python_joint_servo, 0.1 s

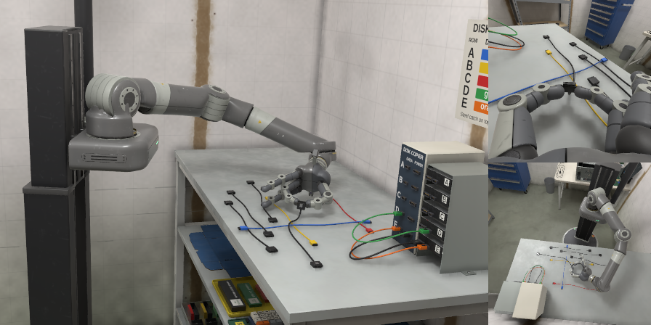R joints -55 96 -69 63 -17 111 164, 600 34 43, -29 -88 -37, -95 29 5, 16, tips 0 -21 158, 30 112 167, 0 18 161, -30 112 166. Torso joints 772. Base. Camera 432 -1663 613, 0 97 -26, 100 2 5
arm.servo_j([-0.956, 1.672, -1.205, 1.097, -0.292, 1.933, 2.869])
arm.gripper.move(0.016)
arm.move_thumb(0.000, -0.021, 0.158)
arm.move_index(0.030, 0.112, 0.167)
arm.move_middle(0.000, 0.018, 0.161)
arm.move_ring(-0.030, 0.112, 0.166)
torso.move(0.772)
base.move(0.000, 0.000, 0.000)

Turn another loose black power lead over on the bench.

arm.servo_j([-0.955, 1.693, -1.226, 1.079, -0.267, 1.947, 2.856])
arm.gripper.move(0.015)
arm.move_middle(0.000, 0.018, 0.160)
arm.move_ring(-0.030, 0.113, 0.166)
torso.move(0.775)
